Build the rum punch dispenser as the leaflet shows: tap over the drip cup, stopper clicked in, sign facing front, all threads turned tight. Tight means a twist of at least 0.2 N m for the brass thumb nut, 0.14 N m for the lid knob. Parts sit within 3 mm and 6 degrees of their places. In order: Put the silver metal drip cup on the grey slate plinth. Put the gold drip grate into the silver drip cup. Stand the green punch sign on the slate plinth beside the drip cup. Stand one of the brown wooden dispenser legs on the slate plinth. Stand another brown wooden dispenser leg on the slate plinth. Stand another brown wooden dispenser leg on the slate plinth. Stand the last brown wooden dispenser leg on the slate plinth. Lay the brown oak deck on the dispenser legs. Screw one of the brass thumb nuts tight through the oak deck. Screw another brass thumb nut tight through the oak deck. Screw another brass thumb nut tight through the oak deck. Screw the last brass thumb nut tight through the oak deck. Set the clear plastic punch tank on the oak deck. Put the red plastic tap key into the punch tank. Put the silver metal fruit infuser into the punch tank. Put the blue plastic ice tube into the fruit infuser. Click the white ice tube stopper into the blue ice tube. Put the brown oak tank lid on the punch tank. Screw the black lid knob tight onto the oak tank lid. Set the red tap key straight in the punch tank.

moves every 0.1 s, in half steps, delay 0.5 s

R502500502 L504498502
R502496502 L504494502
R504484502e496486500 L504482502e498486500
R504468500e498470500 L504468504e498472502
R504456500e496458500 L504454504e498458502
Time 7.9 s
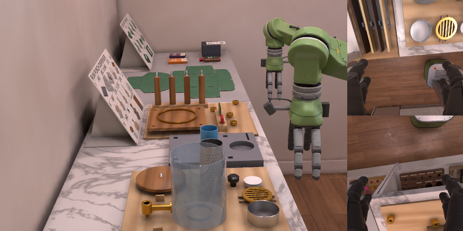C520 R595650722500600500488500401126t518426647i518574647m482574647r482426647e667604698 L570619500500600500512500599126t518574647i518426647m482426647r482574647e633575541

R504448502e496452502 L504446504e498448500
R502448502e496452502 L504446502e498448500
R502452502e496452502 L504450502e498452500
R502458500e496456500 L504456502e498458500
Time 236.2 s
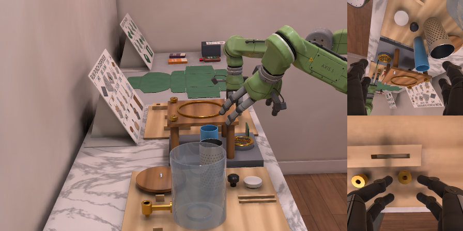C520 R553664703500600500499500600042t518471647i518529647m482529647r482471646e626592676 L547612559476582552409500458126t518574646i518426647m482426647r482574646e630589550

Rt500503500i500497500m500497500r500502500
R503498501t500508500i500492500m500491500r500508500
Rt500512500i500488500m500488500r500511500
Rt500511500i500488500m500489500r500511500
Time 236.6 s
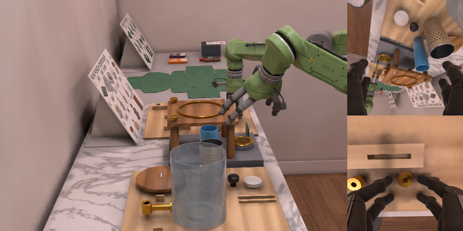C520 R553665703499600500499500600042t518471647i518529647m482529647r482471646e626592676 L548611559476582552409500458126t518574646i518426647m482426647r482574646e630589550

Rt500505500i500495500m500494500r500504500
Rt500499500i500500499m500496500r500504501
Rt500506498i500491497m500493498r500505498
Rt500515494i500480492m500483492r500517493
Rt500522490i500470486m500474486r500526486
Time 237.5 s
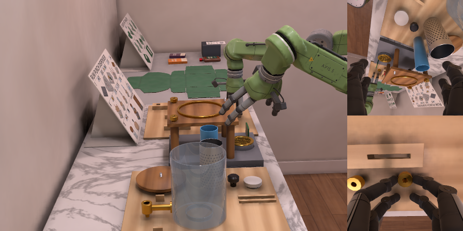C520 R554665703499600500499500600021t518482647i518519646m482513646r482485646e626592676 L547611559476582552409500458126t518574646i518426647m482426647r482574646e630589550

R502478499t500517493m500489495r500511495
R502470499
R502464499t500516493i500476490m500490495r500510495
R504464499t500515494i500478491m500492496r500509496
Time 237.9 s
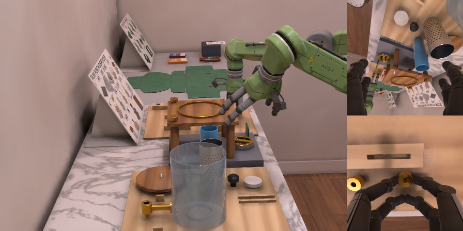C520 R553665703499600500499500600019t518484646i518519646m482504642r482494642e626592676 L547611559476582552409500458126t518574646i518426647m482426647r482574646e630589550

R503472501i500479492m500493497r500508497
R503482501t500514495r500507497
Ri500480492m500494497r500507497
Rt500513495i500480493r500506497
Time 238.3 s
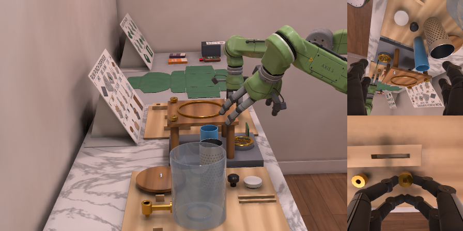C520 R553660703499600500499500600019t518483646i518519646m482504642r482493642e626590675 L547611559476582552409500458126t518574646i518426647m482426647r482574646e630589550

R502498499i500482493m500495498r500505498
Rt500512495i500483494m500496498r500504498
R504498499500498500500t500511496i500484495m500498499r500503499
R502494495500492500500r500502499
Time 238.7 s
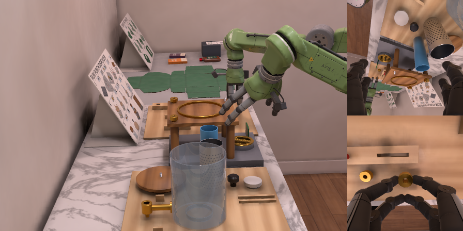C520 R553655703499600500499500600020t518483647i518519646m482505642r482493643e626588675 L547611559476582552409500458126t518574646i518426647m482426647r482574646e630589550

R502488489500482500500t500510496i500485495
R500478478500466500500m500498499
R500472466500450500500
R500460455500430500500
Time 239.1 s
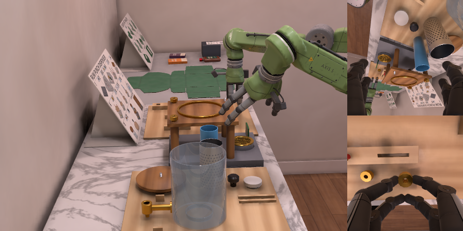C520 R553655703499600500499500600020t518483647i518519647m482505643r482493643e626588675 L547611559476582552409500458126t518574646i518426647m482426647r482574646e630589550

R500456444500414500500
R498452439500404500500
R499454436500398500500e497498475
R498456434500398500500e495500476
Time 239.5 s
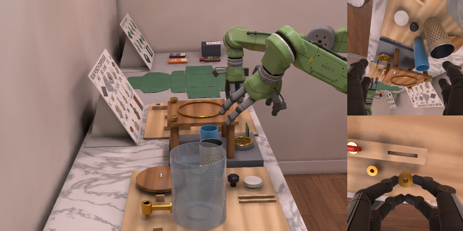C520 R553650697499600500469500595020t518483647i518519647m482506643r482492643e627587673 L547611559476582552409500458126t518574646i518426647m482426647r482574646e630589550

R498458434499398498500
R497460435499396498500
R499462436500396500500
R499464436500398500500
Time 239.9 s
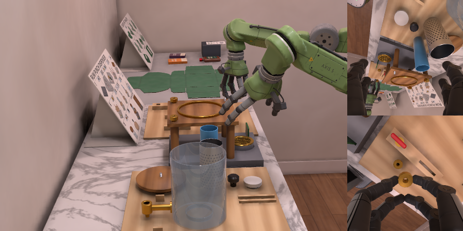C520 R552640684499600500414499550020t518483647i518519647m482506643r482492643e628587668 L548612559476582552409500458126t518574646i518426647m482426647r482574646e630589550

R498468434499398498500
R498470434499398498500
R498470434500398500500
R498472434498398501500
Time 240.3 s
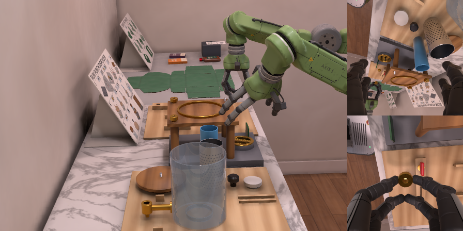C520 R551633672499600501401499485020t518483647i518519647m482506643r482492643e627586663 L547611559476582552409500458126t518574646i518426647m482426647r482574646e630589550

R498476434498396501500e488482475
R498478434500398500500e490476474
R500478434500398500500e490476474 Le498500501
R501482435500398500500
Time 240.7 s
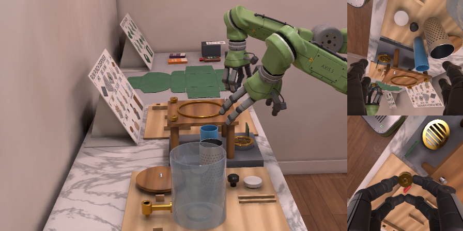C520 R550626655499600501447500415020t518483647i518519647m482506643r482492643e626584657 L547612559476582552409500458126t518574646i518426647m482426647r482574646e630589550

R498482434498398501500
R498484434498396501500
R498486434500396500500
R498490434500398500500
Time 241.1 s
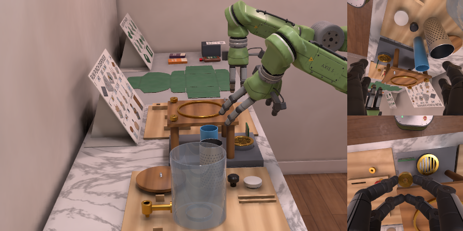C520 R550622643500600500511500401020t518483647i518519647m482506643r482492643e624580651 L547612559476582552409500458126t518574646i518426647m482426647r482574646e630589550

R498490434500398500500
R501492435498398501500
R501494435498398501500
R499498436499400503500
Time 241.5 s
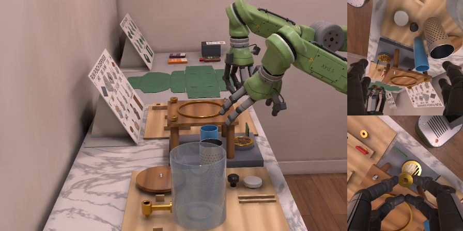C520 R549619628500600500577500436020t518483647i518519647m482506643r482492643e621580645 L547612559476582552409500458126t518574646i518426647m482426647r482574646e630589550

R498500439499406503500
R501502446500416500500
R501502457500428500500i499484494
R502502465498442501500i499484494
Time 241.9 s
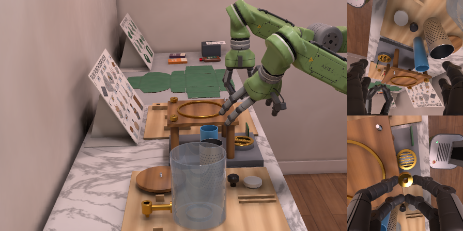C520 R548618612500600500599500517020t518483647i518519647m482506643r482492643e617581638 L547612559476582552409500458126t518574646i518426647m482426647r482574646e630589550

R503502473498456501500i499484494
R504500483499470503500i499484494
R503498492499482503500i499484494
R503498497500492500500i499484494
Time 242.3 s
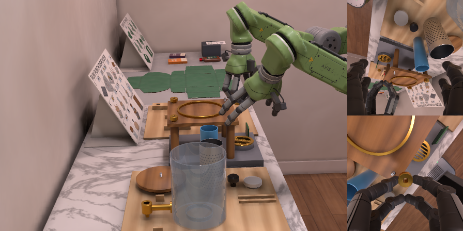C520 R547618601500600501576499565020t518483647i518519647m482506643r482492643e613582631 L547612559476582552409500458126t518574646i518426647m482426647r482574646e630589550

R503498501500498500500t501510496i499484494
Ri499484494
R503498503i498484494
Ri499484494m500497499
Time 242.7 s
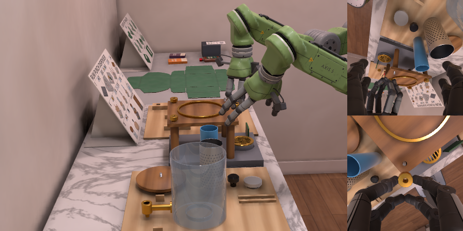C520 R547619597500600500557500582020t518483647i518519647m482506643r482492643e613583628 L547612559476582552409500458126t518574646i518426647m482426647r482574646e630589551

Ri499484494r500503499
Ri499484494
R504498505i499484494
hold
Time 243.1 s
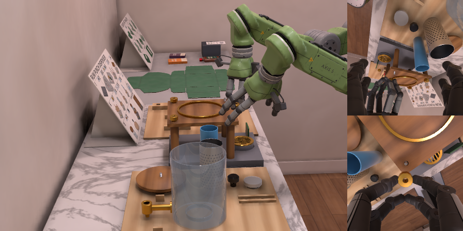C520 R547619597500600500557500582020t519483647i518519647m482506643r482492643e613583628 L547612559476582552409500458126t518574646i518426647m482426647r482574646e630589550

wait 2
R497500508
R492504512e491490505
R486510514
R484514515
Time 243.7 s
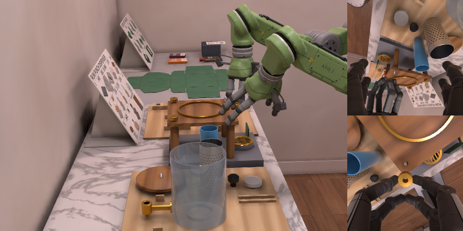C520 R547619597500600500557500582020t519483647i518519647m482505643r482492643e613584628 L547612559476582552409500458126t518574646i518426647m482426647r482574646e630589550

R490516512
R498512507
R503510503
R503510501
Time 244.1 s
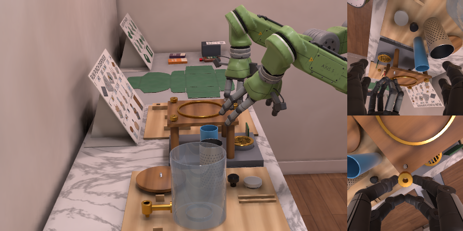C520 R544621599500600500557500582020t519483647i518519647m482505643r482492643e612582629 L547612559476582552409500458126t518574646i518426647m482426647r482574646e631588551

R503510501
R503508503
R505508502
R503508503
